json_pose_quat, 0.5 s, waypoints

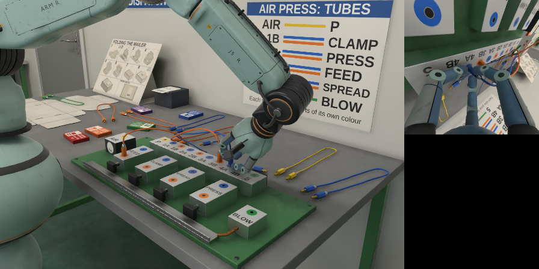R 316 -408 61, 31 60 -74, 49 57 67, 11, tips 0 -17 147, 12 4 145, -8 7 145. Base. Camera -382 -778 406, 78 52 -34, 55 -83 0
{"arm": {"position": [0.316, -0.408, 0.061], "rotation": [0.055, 0.297, 0.883, 0.359], "gripper": 0.011, "thumb": [0.000, -0.017, 0.147], "index": [0.012, 0.004, 0.145], "middle": [-0.008, 0.007, 0.145]}, "base": [0.000, 0.000, 0.000]}

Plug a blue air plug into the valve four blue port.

{"arm": {"position": [0.316, -0.407, 0.068], "rotation": [0.049, 0.297, 0.891, 0.341], "gripper": 0.017, "thumb": [0.000, -0.021, 0.147], "index": [0.015, 0.006, 0.145], "middle": [-0.011, 0.008, 0.145]}}
